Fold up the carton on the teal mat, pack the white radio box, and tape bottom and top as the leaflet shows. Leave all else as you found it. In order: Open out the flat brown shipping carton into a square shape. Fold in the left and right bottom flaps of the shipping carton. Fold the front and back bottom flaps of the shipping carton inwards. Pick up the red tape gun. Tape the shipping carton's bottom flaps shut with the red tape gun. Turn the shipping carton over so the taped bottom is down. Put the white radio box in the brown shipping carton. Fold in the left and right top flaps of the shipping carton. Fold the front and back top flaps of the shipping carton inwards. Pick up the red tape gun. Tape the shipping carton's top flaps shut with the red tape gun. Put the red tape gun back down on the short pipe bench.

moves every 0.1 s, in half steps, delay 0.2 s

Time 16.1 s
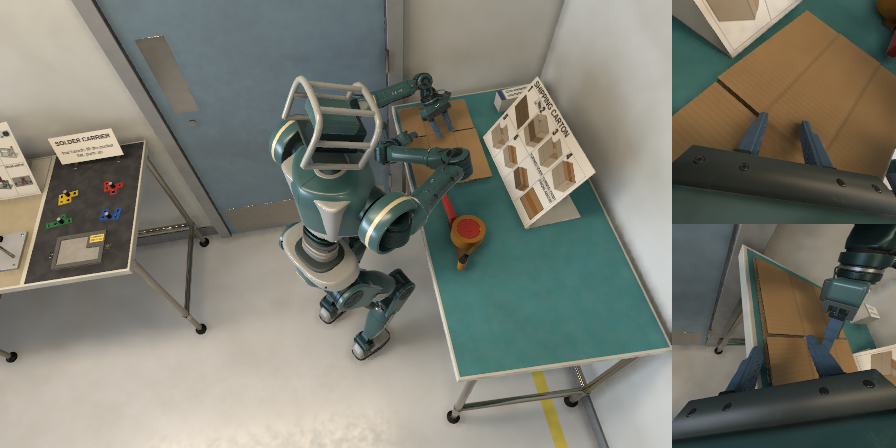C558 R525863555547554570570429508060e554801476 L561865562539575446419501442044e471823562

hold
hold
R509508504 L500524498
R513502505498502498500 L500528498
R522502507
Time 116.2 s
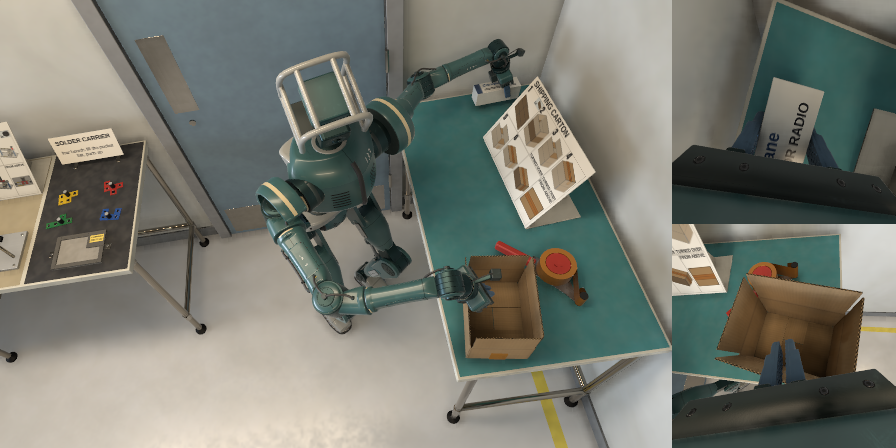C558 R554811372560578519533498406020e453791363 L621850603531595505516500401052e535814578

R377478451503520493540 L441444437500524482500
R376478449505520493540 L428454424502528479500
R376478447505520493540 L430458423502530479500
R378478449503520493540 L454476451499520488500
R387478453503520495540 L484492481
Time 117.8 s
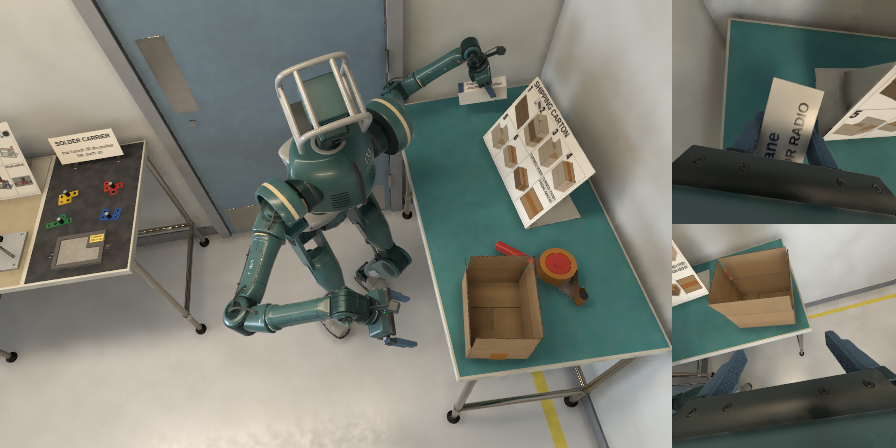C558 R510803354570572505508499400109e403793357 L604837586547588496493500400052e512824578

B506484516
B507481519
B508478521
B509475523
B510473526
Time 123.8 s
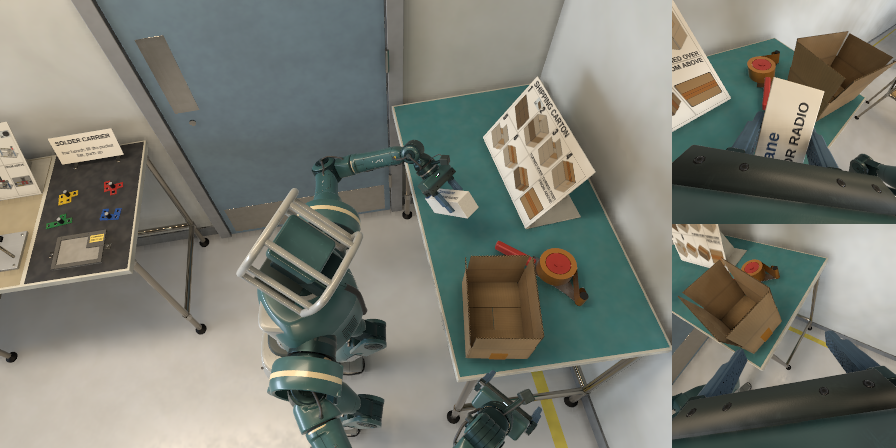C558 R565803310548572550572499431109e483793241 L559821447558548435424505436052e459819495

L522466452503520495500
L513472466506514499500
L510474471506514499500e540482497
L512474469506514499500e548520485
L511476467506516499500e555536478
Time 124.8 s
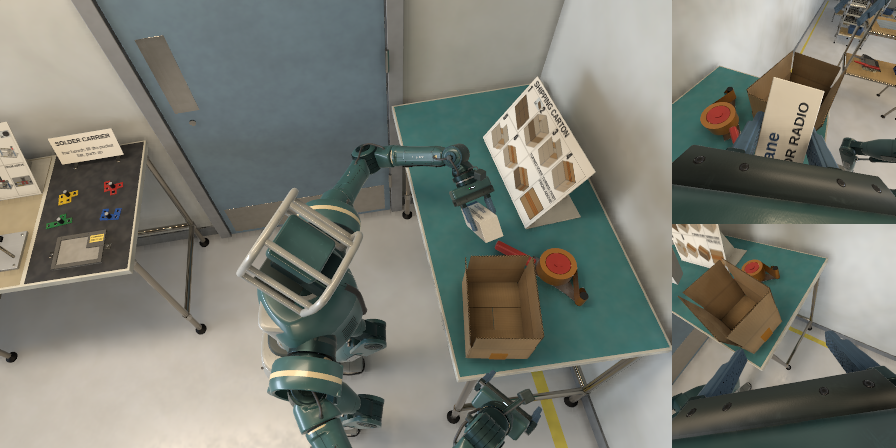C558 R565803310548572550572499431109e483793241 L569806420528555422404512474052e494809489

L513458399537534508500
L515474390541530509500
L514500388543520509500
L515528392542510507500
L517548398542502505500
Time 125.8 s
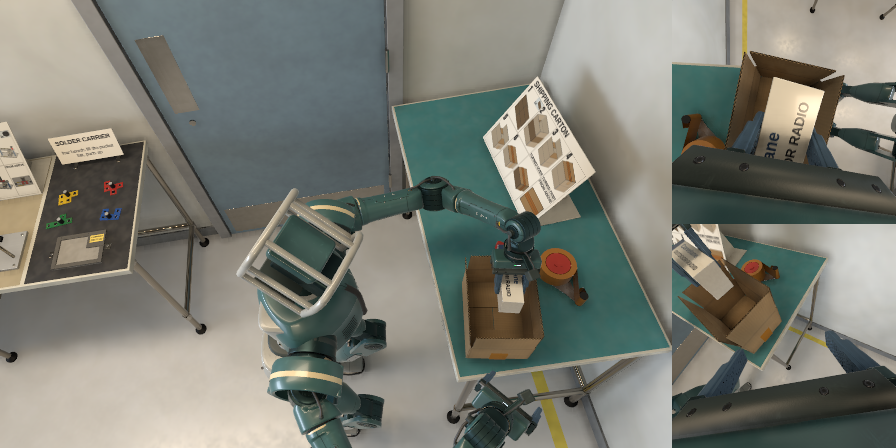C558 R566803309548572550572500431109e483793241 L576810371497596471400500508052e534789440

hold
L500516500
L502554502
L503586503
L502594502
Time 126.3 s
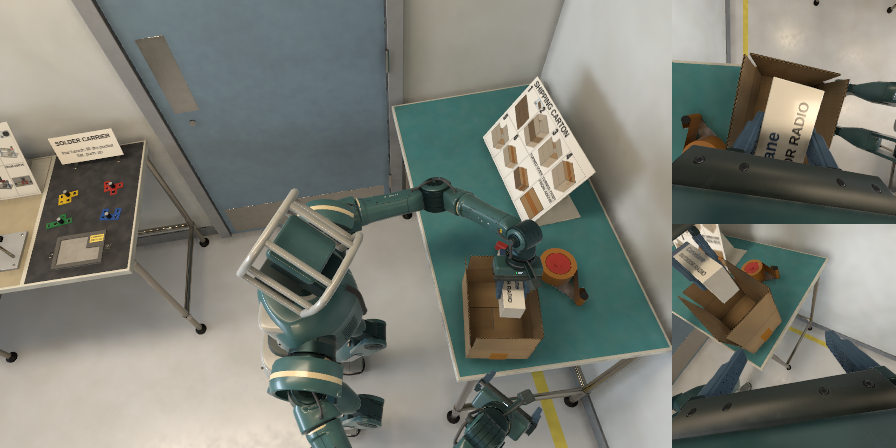C558 R565803310548572550572499431109e483793241 L576813371498596471400500507052e534791442

L500592502
L498592500
L498594500
L500594502
L500590502
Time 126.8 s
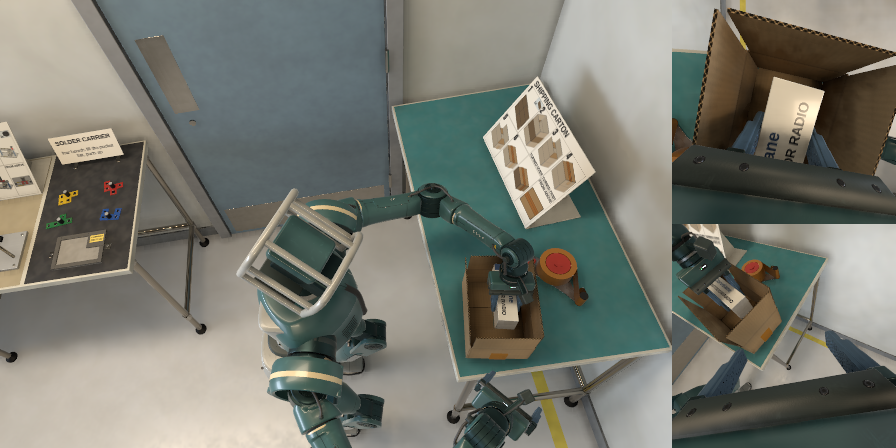C558 R565803310548572550572499431109e483793241 L576839371498596470400500508052e531804445

L498574502
L498560500502500500500
L500542500
L500524500
hold
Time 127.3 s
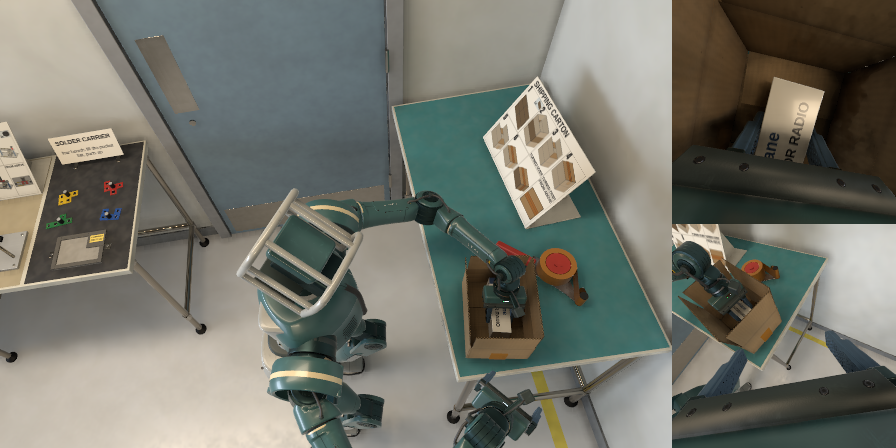C558 R565803310548572550572499431109e483793241 L576860371497596471400500508052e529812444

L498502500500500500523
hold
hold
hold
hold
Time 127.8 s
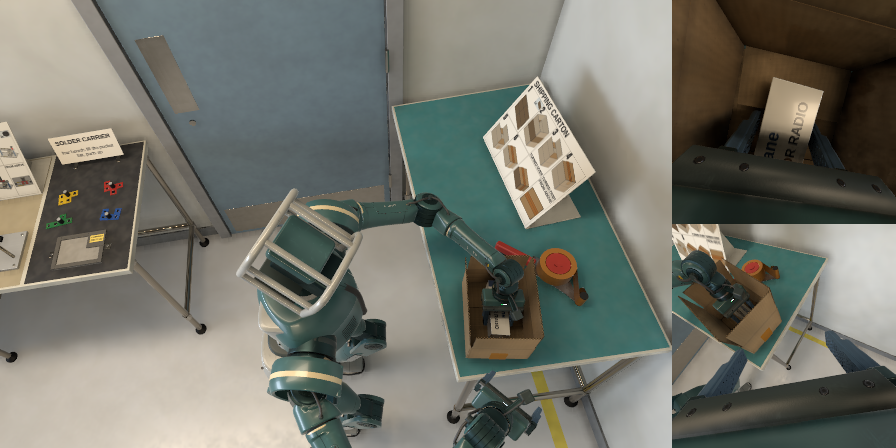C558 R565803310548572550572499431109e483793241 L576862371498596471400500508075e529813444

hold
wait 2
R513510530495520513500 L502454500
R525520558490538529500 L502406500
R529522576487548536500 L502382502
R528522574487550536500 L498386502
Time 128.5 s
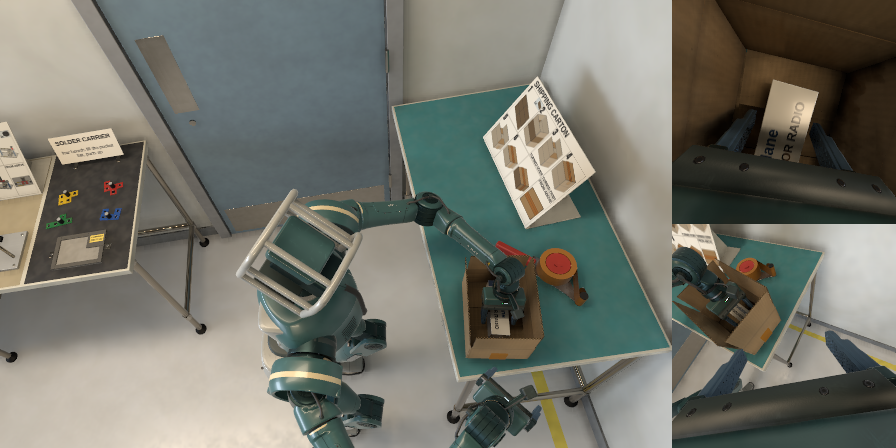C558 R568805315547578542563504422109e491791246 L576852371498596471400500508075e530809445

R526522572489548533500 L500386498
R526524572489548533500 L500386502498500500460
R524522573487548534500 L501398524493492497460
R523520575487548534500 L503412551484482493460
R523520575487548534500 L506438585475470489460
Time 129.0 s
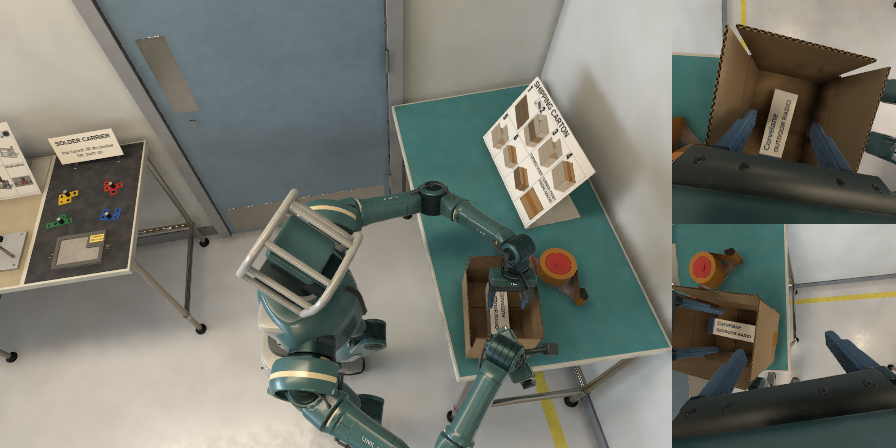C558 R575811334532594513521507402109e514784271 L576823373499595469400501506065e532796446

R521520569488544531500 L513466606467462489460
R512512545494528520500 L517492617459460491460
R504504518 L524510618456460493462
R502500498500500500500 L527524613456462493500
L529530604458466495500
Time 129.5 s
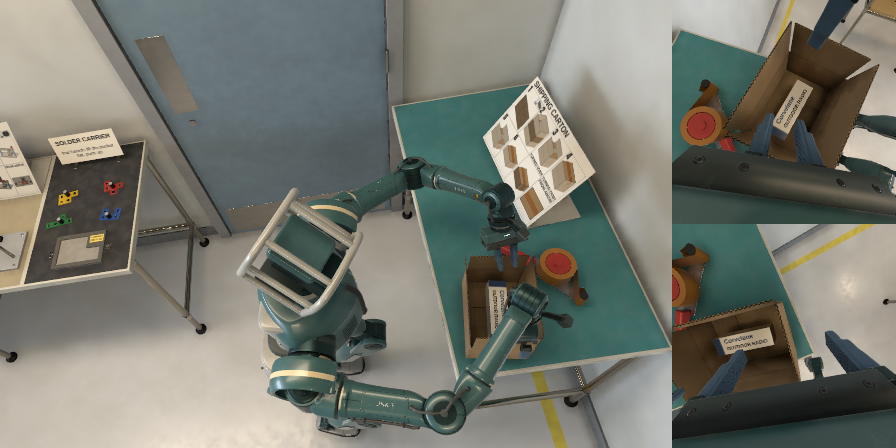C558 R579815348513599499489500401109e523779295 L580815400521580444404505472020e516801474

L519520568473478498500
L508506525
R500500498
hold
L500502500500500500500
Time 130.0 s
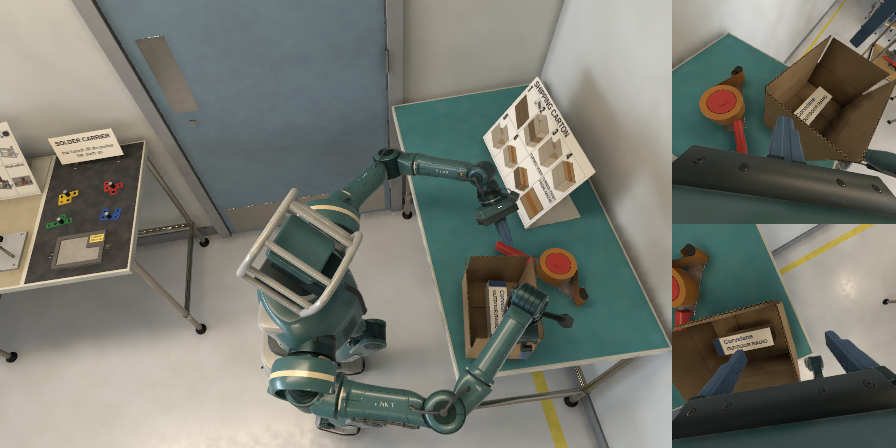C558 R579815348513599499490500400109e523779295 L584819414533567434410500455000e503806485

hold
B501503501
B504509504
B507515507
B508517508
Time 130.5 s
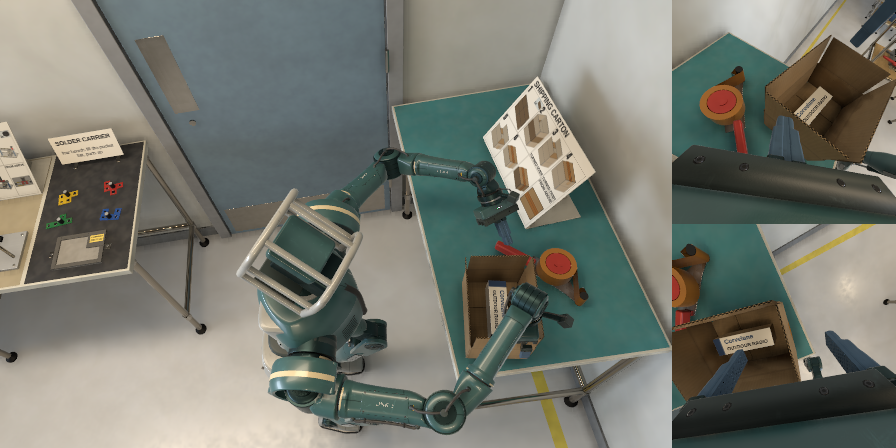C558 R580815349513599499491500400109e524779297 L584819416533567434411500455000e503806486

B506513506
hold
hold
hold
hold
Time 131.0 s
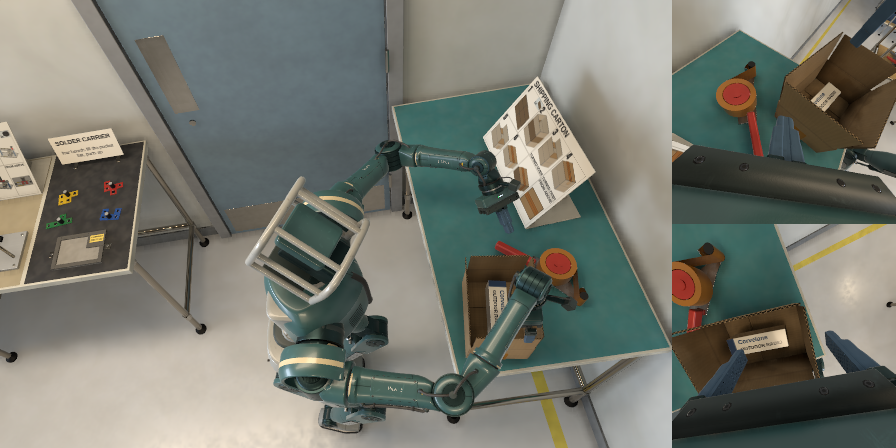C558 R583815357513599499492500400109e528779303 L587819424534567434411500454000e504806492

hold
hold
hold
R497538495 L495532479
R494572491 L490564455
R497574503 L492568442
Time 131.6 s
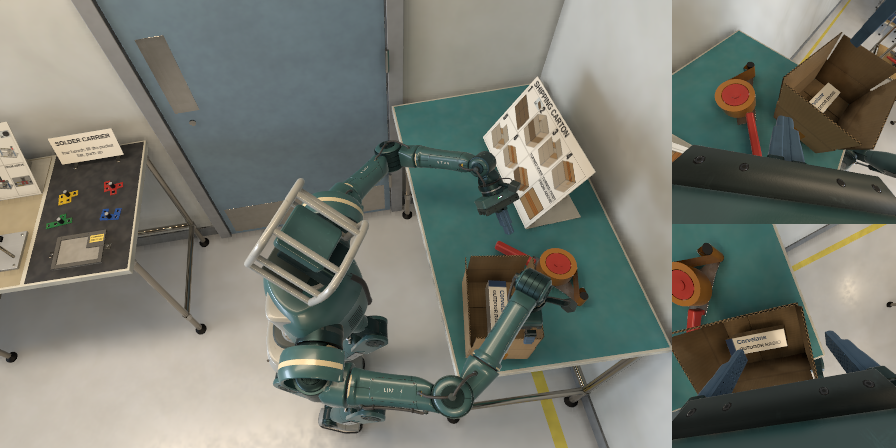C558 R583817357513599499492500400109e528781302 L586821422535567434412500453000e504806492

R501546522 L497546447
R505524540 L496528452502500502500
R506512548 L496516452
R507512550 L499510449504500501500
R506516546 L500516451504500501500
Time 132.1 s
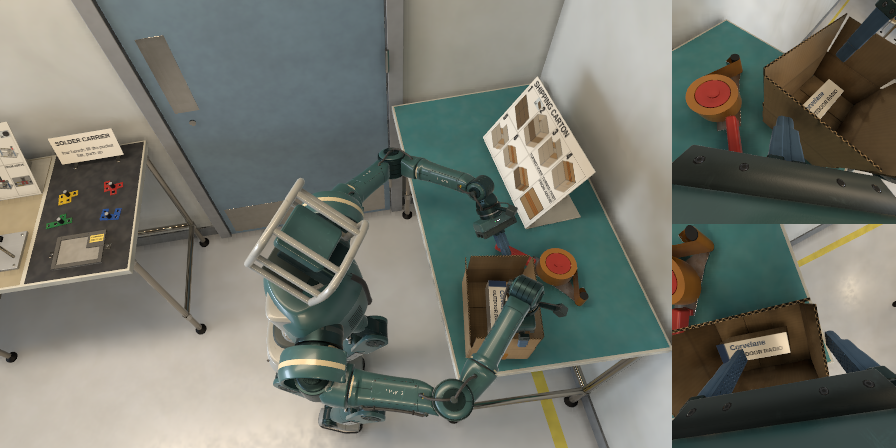C558 R583829362513599499492500400110e529786306 L585832409534568435411500454000e507812488

R505512532 L500522455503500503500
R503506514 L502524463503500503500
R501502504502500500500 L502528473
R499502506 L500532480502502502500
R502512518 L498538490
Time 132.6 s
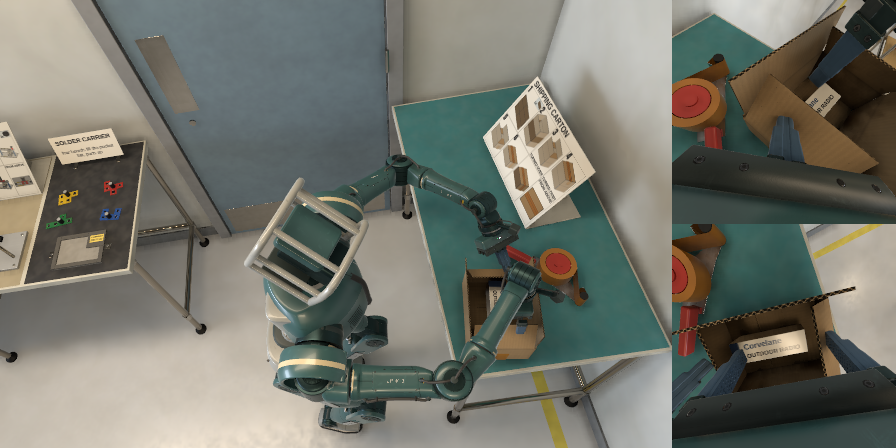C558 R584831369513599498492499400110e529787312 L584837399533571438412500453000e512814482

R503524530502500502500 L498540498502500502500
R503536534 L499532504
R505542532501500504500 L497522507503500503500
R506544525
R505546521502500502500
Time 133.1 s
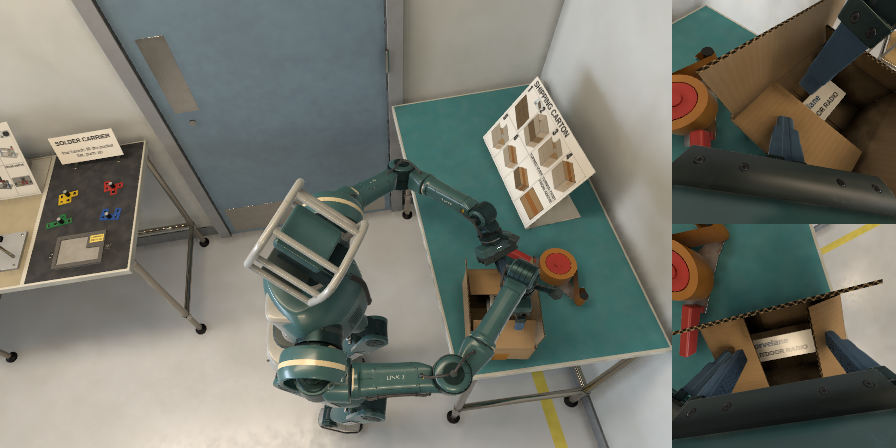C558 R584837375511599498492499400110e529789319 L584843397533571438411500454000e512816481

R503548514502500502500 L499508506
R502546510
R501530506
R501514504
hold
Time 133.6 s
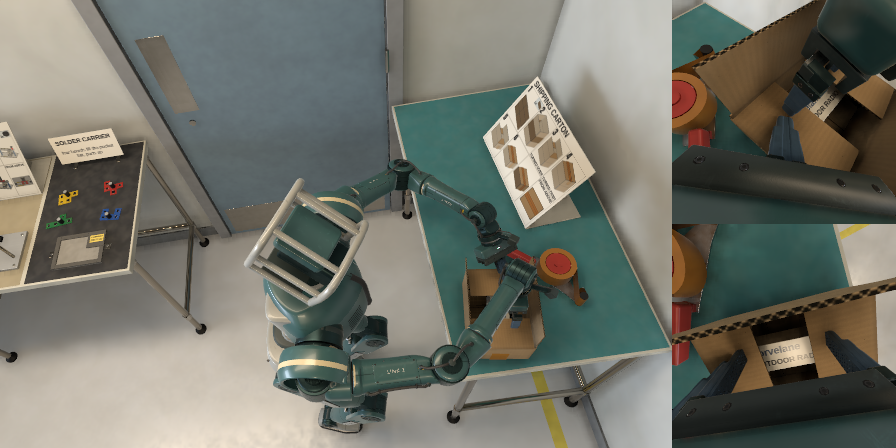C558 R585846378510599498491499400110e529794323 L584844397532572438411500454000e512816481

hold
L501462533
L498422564
L483402573
L464410561
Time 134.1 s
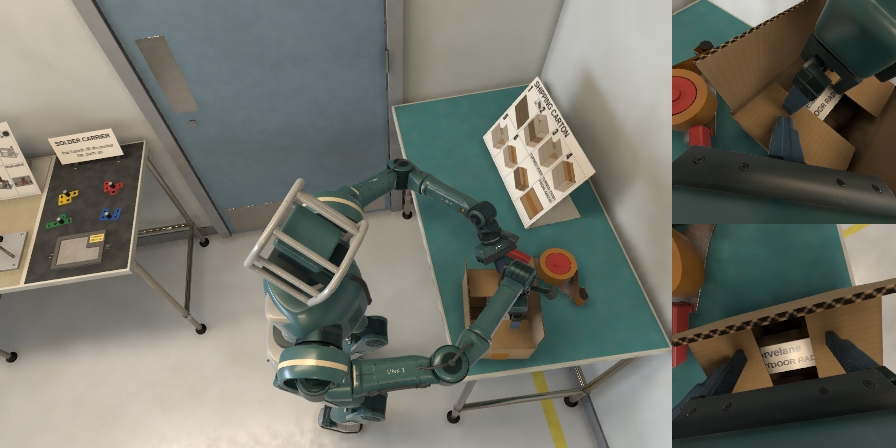C558 R585847378510599498492499400109e529794323 L584836404532572439411500454000e510812485

L432426533502502502500
L404446509502504502500
L388462492502504502500
L386472484502504502500
L401498468503504503500
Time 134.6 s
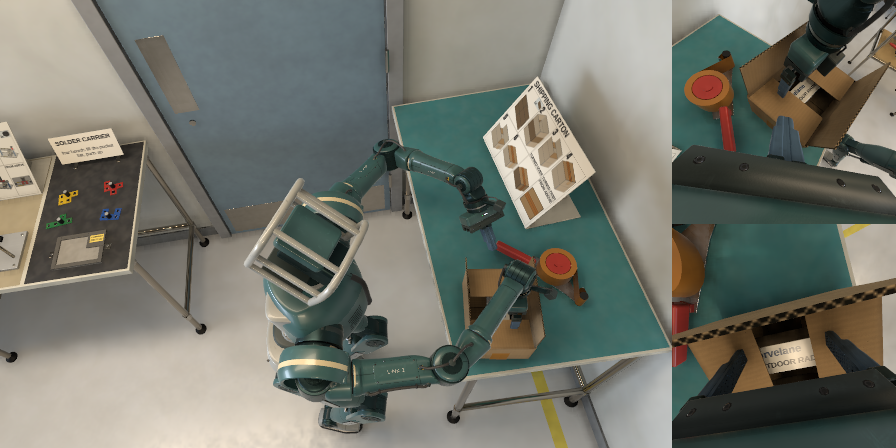C558 R585847378510599498492499400109e529794323 L564818412531573439411501455000e498803496

L424530453
L454554447
L476562448
L503546458
L522526471
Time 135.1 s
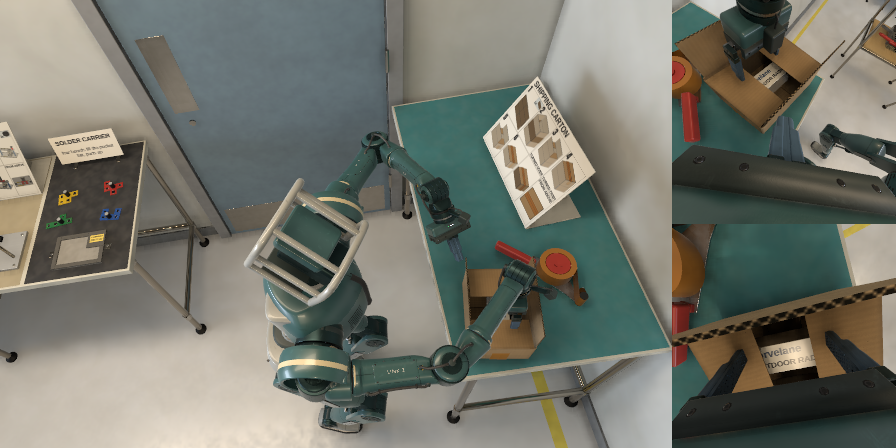C558 R585847378510599499492499400109e529794323 L547826401529575440410500456000e496804497

L539510483498498498500e528510479
L547504490498494498500
L550504493495492497500
L549510491495490497500
L549516491495490497500
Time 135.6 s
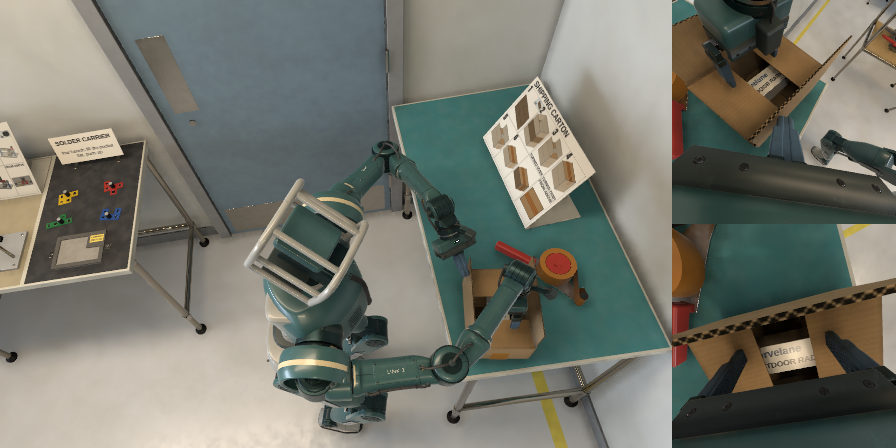C558 R585847378510599498492499400109e529794323 L554829396531574440411500454000e503809492

L549524489495490495500
R499506504502498502500 L543532491493490495500
R497498503 L537538492493490495500
R493456504 L528544496493490497500
R488410503 L520546498495490497500
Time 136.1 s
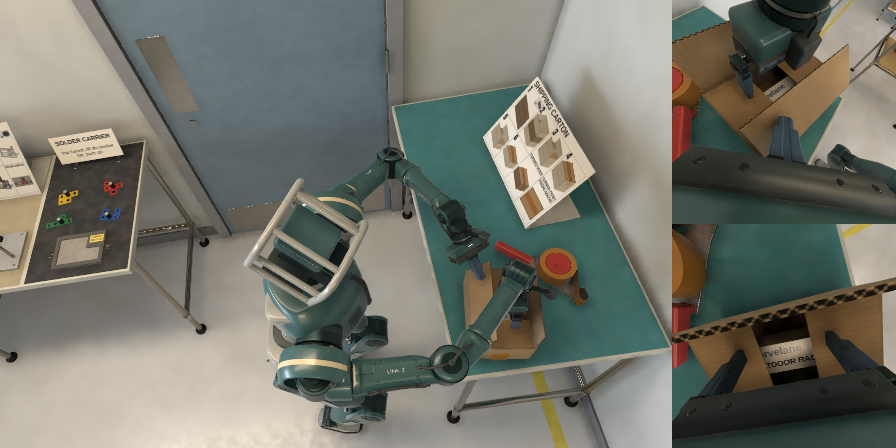C558 R585847378510599499492500400109e529794323 L565834395538570440415500447000e505813489

R488380501 L508534500
R491382498500496498500 L502518502
R505408497503478493500 L500510502500498500500
R519442494505460487500
R531468491506450480500 L500508500500500502500
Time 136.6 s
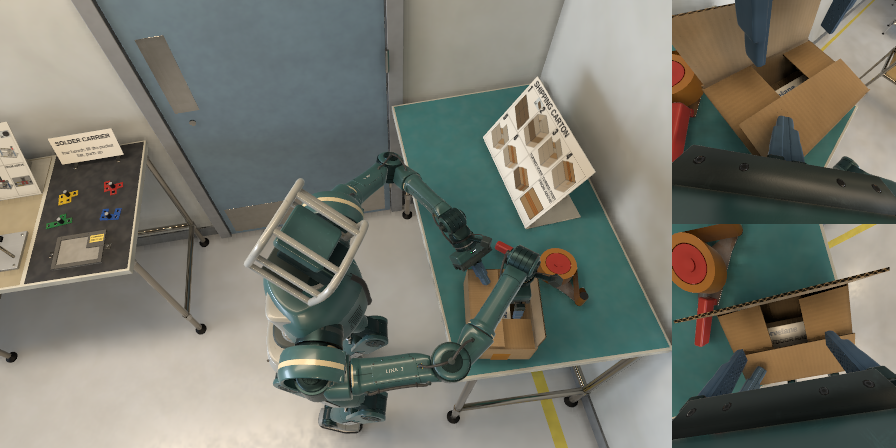C558 R583822378511599500495500400109e529781321 L569841394543567439418500442000e503816489

R535484492505446478500
R538492494505446478500
R536496494506448480500
R531508493506450480500
R527526494506456482500
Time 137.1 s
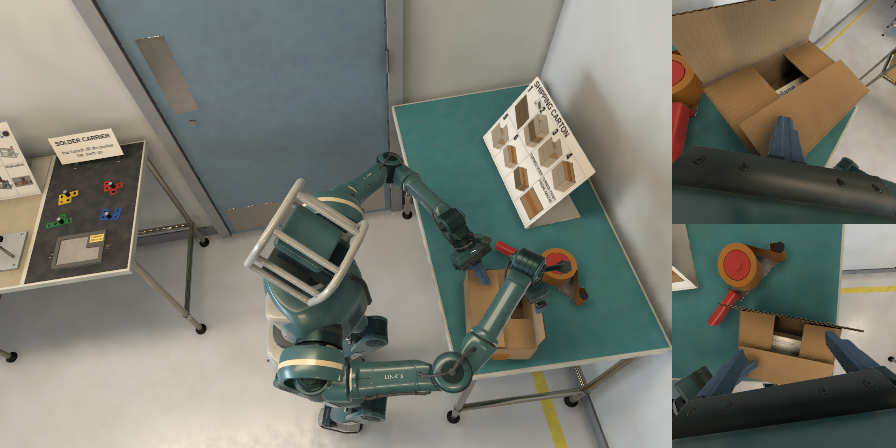C558 R591815377525596513541502409109e529780313 L569841394544566439419500442000e503816489

R516548497504472489500
R500560500
R482548500502498498500
R467526501505500495500
R461510500508500490500
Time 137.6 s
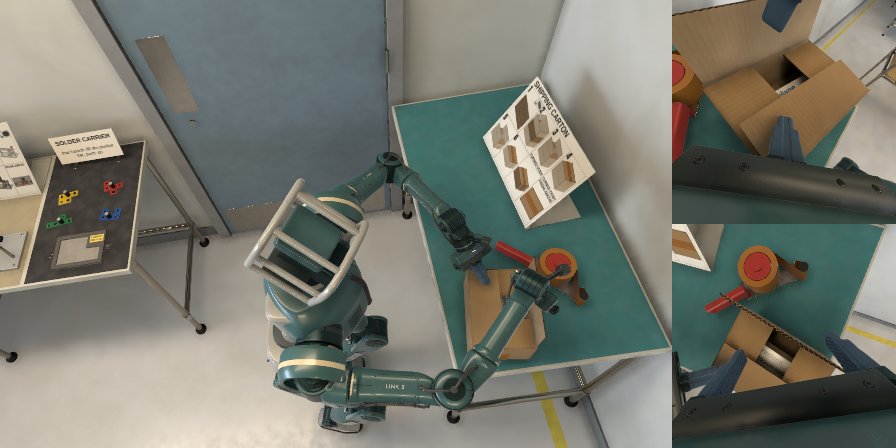C558 R594825376530592524564499423109e529788306 L569841394543567439419500442000e503816489

R459508501510498490500
R459514499512498487500
R459520499512498487500
R459528501514498489500
R463532500514500489500
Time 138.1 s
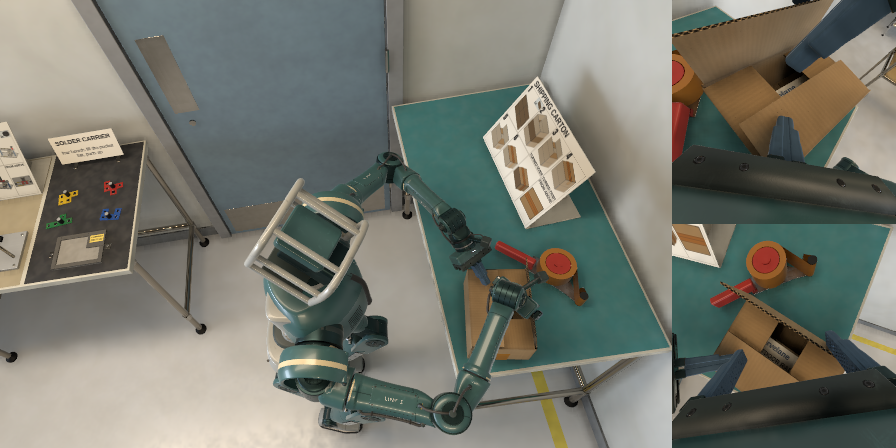C558 R583828376541585533566498425110e525794292 L568841394543567439419500442000e503816489

R467542499512500489500
R473548500512498491500
R480550500514498491500
R485550499514498491500
R490536500
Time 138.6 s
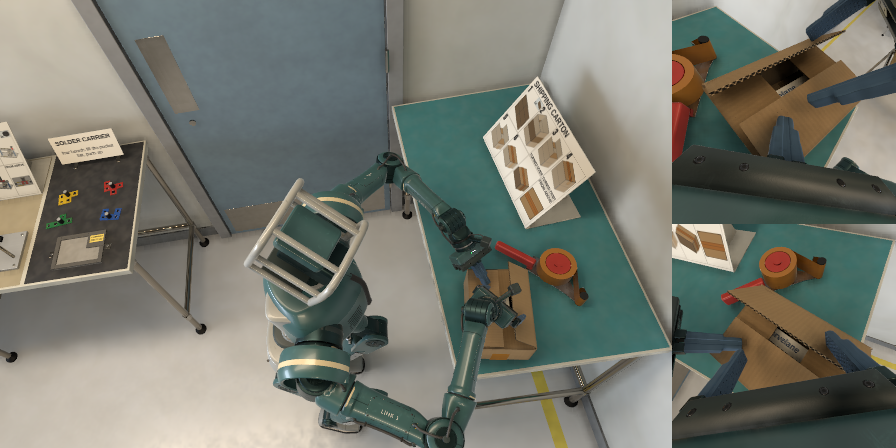C558 R575836376550574544567498426110e520803282 L568841394543566439419500442000e503816489

hold
hold
hold
R504464499 L493460504
R506420501 L485412507
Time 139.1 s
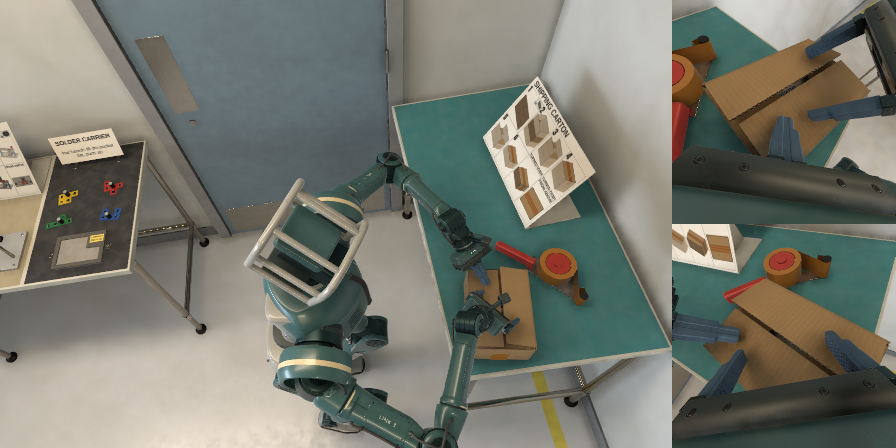C558 R574840376552571547568498427110e518807280 L568841394543567439419500442000e503816489

R508394500 L476394530500500498500
R506400501500500500500 L477406554497500495540
R504436501 L506428574493500485540
R502476502 L540450581489500480540
L568496577496490491540
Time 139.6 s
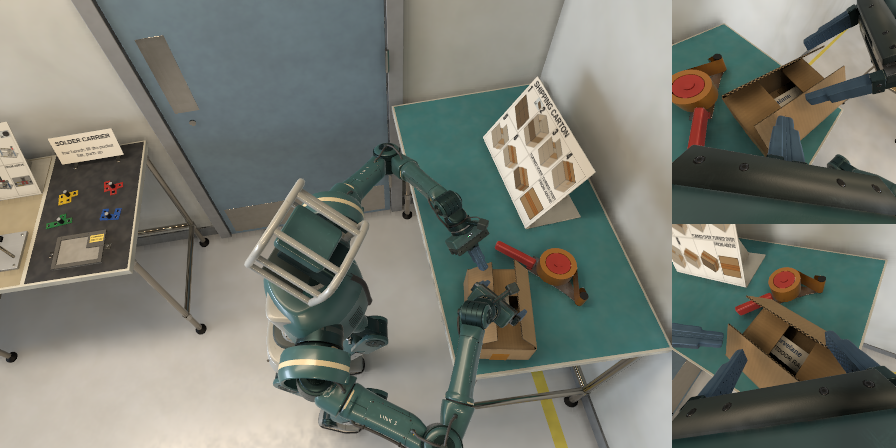C558 R575819376552572547568499426109e521796282 L565820402545565439419502442007e497806496

L580538568506480507540
L580568558511472520500
L577580553511470524500e539516473
L575588545511472520500
L576590539509476514500
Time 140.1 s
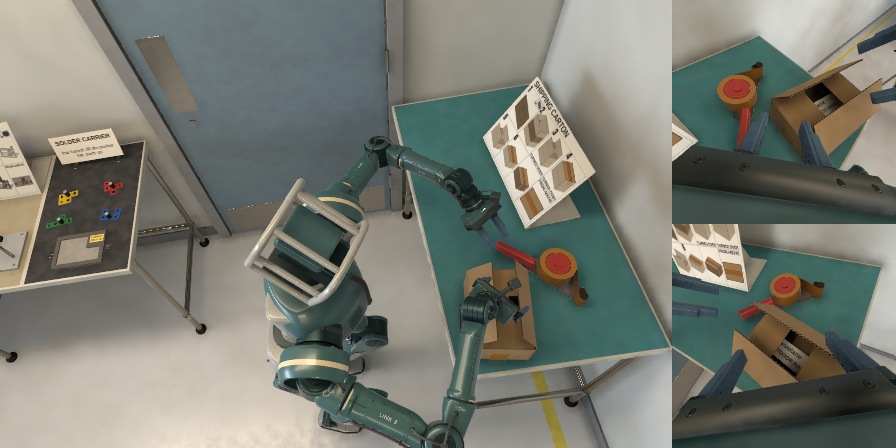C558 R575818376552572547568499426109e521795282 L585828421552568449430500429057e499807495

L573592527505484505500
L569586518502492498500
L543556509499496496500
L515522503
L502502500
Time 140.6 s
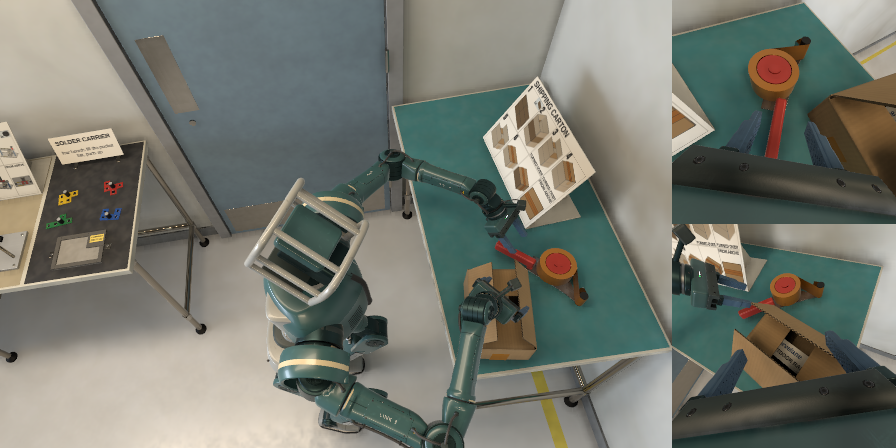C558 R575818376552572547568499426109e521795282 L602848428554573458439500421061e507814487

hold
L502506498
L511528485
L523552473500498500500
L528564469
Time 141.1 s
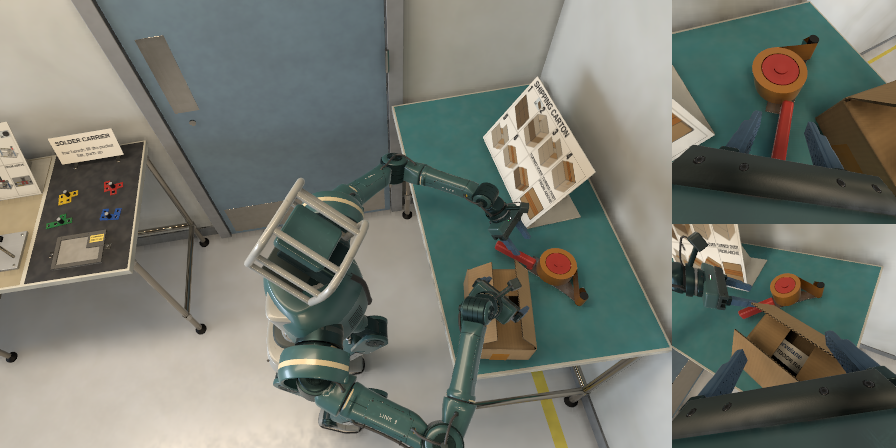C558 R575818376552572547568499426109e521795282 L603850428555572458440500420061e507816486

L525560474500498500500
L520550481
L517540486
L511524494
hold
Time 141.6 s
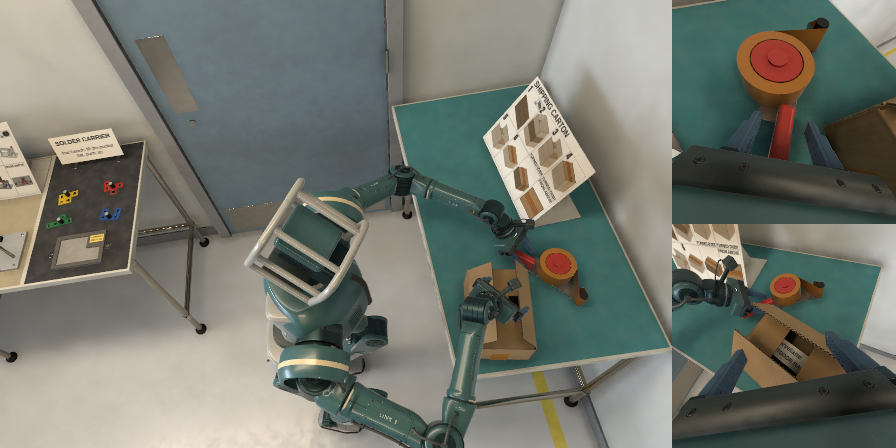C558 R575818376552572547568499426109e521795282 L610864421555572458440499420061e512822477

L500500500
L500500500500498500460
L500500500500498500460
L500500500500500500460
L498500500500500500460
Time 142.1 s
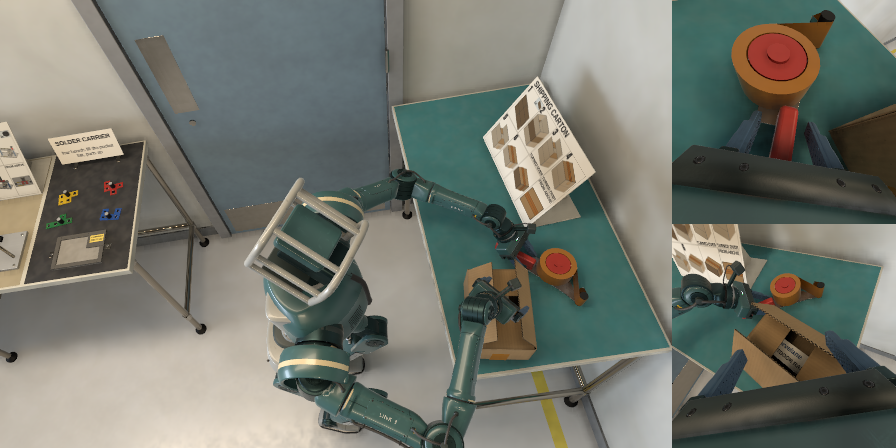C558 R575818376552572547568499426109e521795282 L611866420556572459441500419055e513823476

L500500500500500500460
L500500500
hold
hold
hold
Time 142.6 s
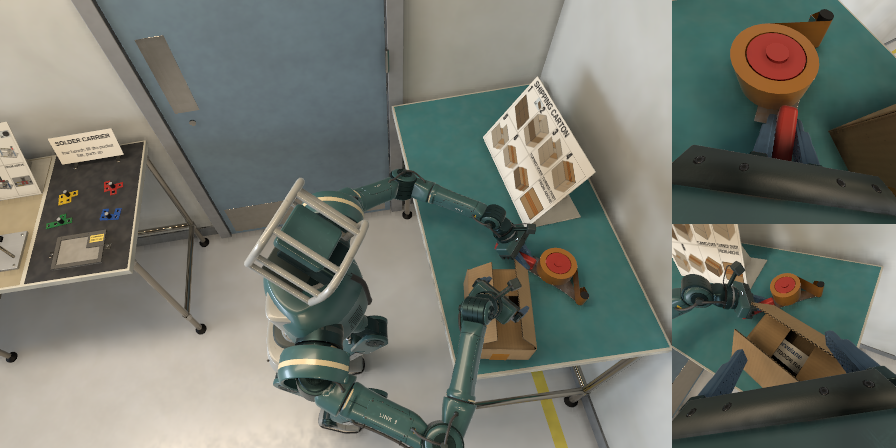C558 R575818376552572547568499426109e521795282 L610866420556572459441500419022e513823476

hold
R505498532503482497500 L500462500
R510498563507464494500 L500422502500502500500
R511498577507456494500 L506392507501508494500
R510496572507458494500 L501392516504518491500
R506496546505474497500 L503390532507532486500
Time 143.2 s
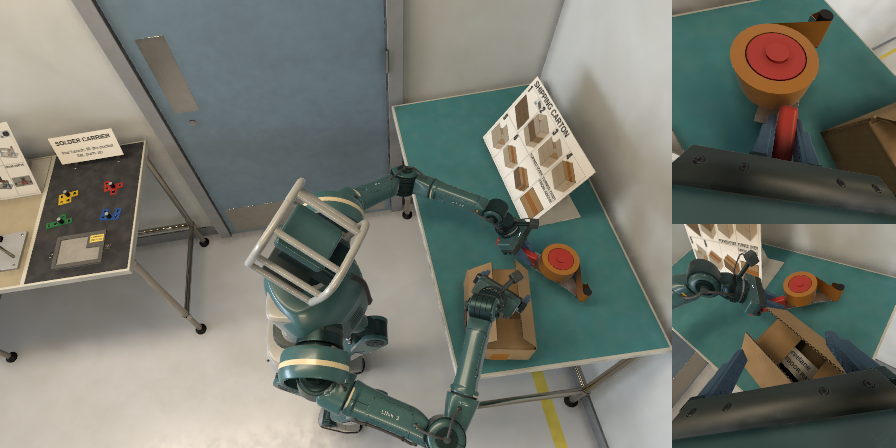C558 R577818387542569559581499442109e523797288 L610854421554573458439500421022e514818478

L504390546513544483500
R498498500 L506390556514550481500
L504392556514554479500
L503394559514554479500
L500396557514554479500
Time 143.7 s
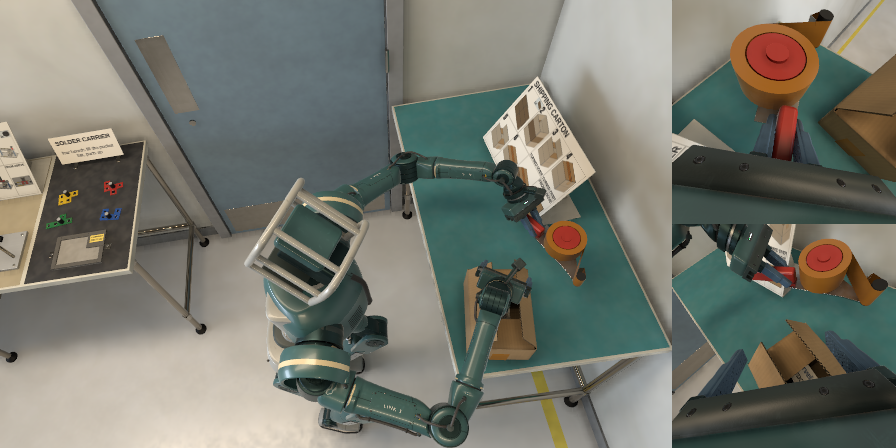C558 R578817393536567565588499452109e525798292 L611824434543572445412520457022e516806481

L493400553516554478500
L482408549516556480500
L468422542514554481500
L452430535514554479500
L427448524514554479500
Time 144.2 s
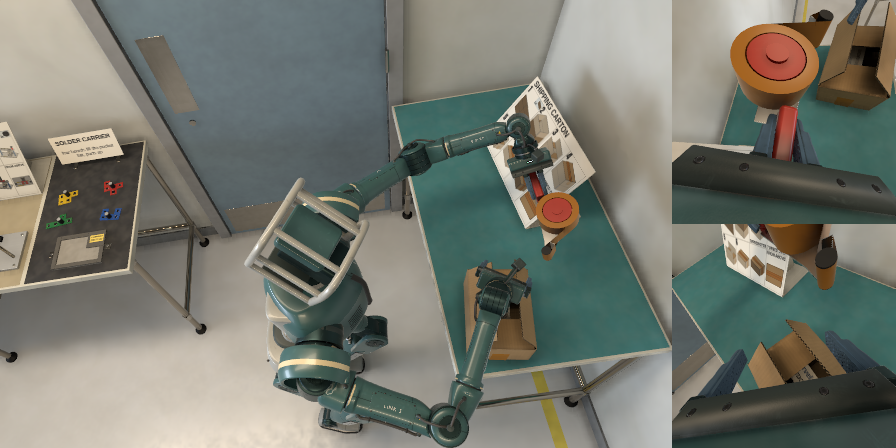C558 R578817393536567565588499452109e525798292 L606800448525574438408539509022e523789476

L405464517514554481500
L387478508512554481500
L382488501511552483500
L420494499506532490500
L469498499502512498500
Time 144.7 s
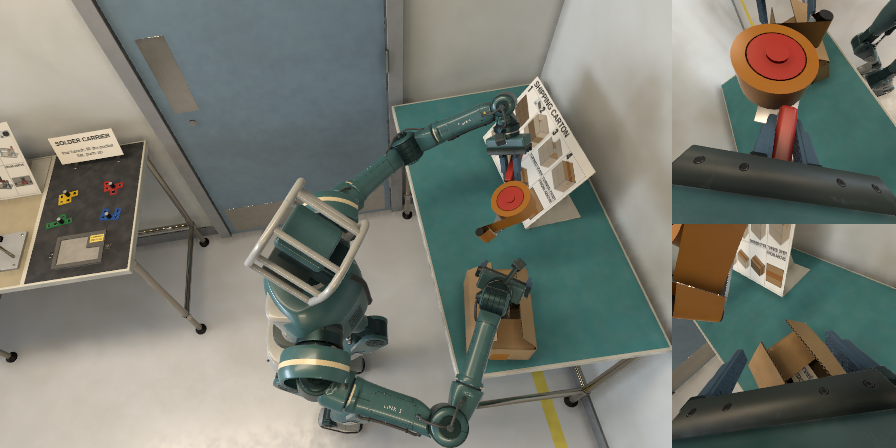C558 R578817393536567565588499452109e525798292 L583793451510579439430549552022e514790487

hold
hold
hold
L498498500
L498500500496500501500
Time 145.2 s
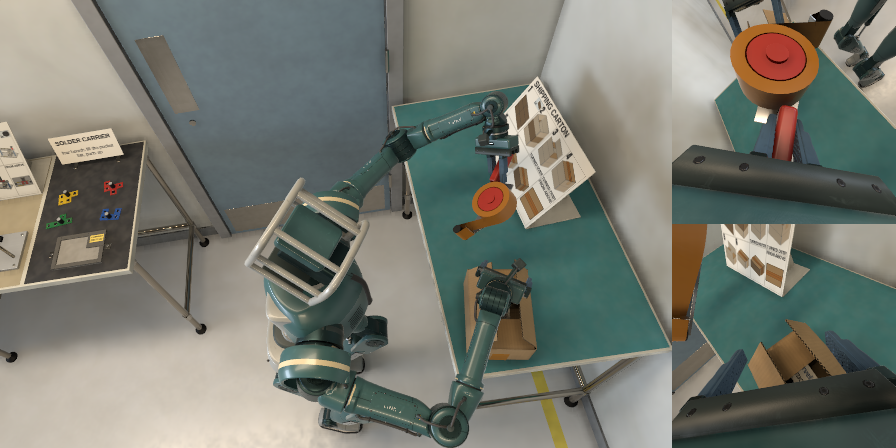C558 R578817393536567565588499452109e525798292 L579793451508580440433549556022e512790489

hold
L498498500
hold
hold
R500532502
R503562503500504498495 L500490492495500497500
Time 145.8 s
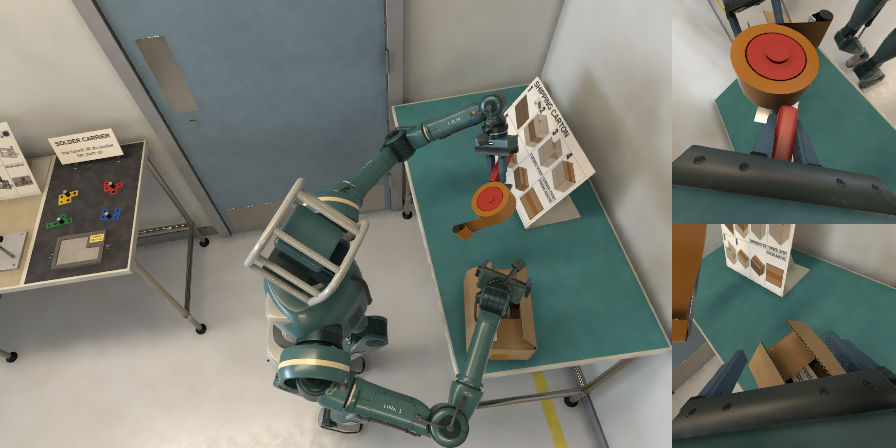C558 R578817393536567565588499452109e525798292 L579793451508579439433549556022e511790489

R505572503505514497500 L504460452480500484500
R503560503511522494492 L507426410463502469500
R500550502514526489500 L509410390459502462500
R500546502514528489500 L510412385462502459500
R500546498510522492500 L508424379474504457500
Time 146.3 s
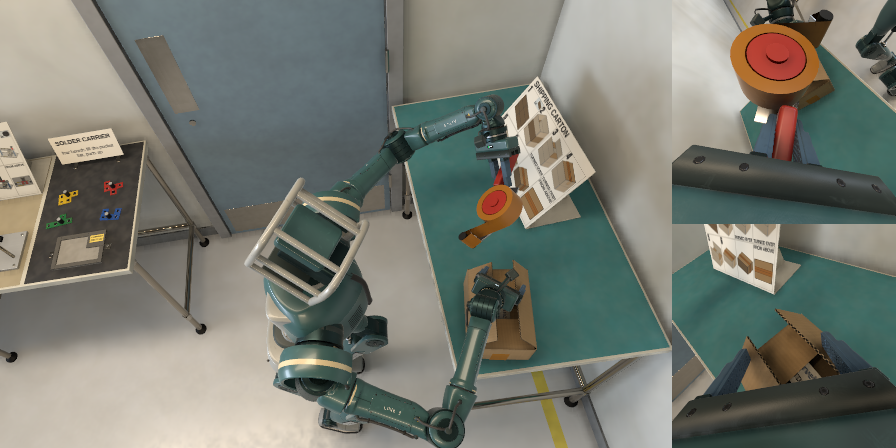C558 R579832394549560564580499440099e522809291 L580781435521563425445571544022e511793489

R501548496507516494500 L506436376485504452500
R501550494505512497500 L505450374500502451500
R500550492506510499500 L503462372509500449500
R501538494502508500500 L502474370519498449500
R501526494498504502500 L502484370528496449500
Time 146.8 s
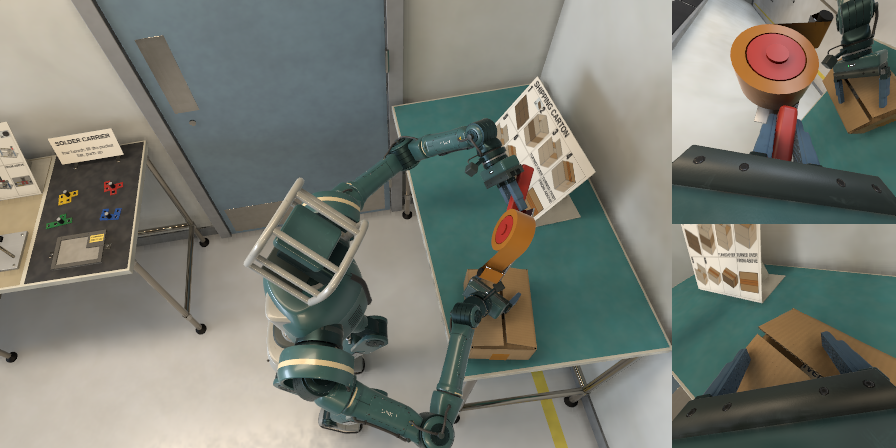C558 R578841394561550561571499430099e517821290 L581766403542544420481590540022e518795482

L501494373534496452500
L499502373540496457500
L497516374545496462500
L493528377548496467500
L491544383552496476500
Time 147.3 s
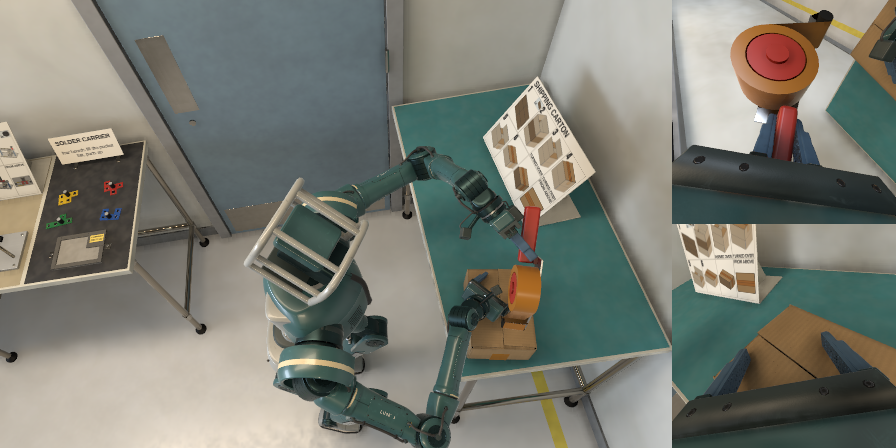C558 R578842393563549561570499429099e516823290 L581767369563547438514571569022e531785463

L490556390554494486500
L488570396556492496500
L485578403556490502500
L484584407558490504500
L483578414556490504500
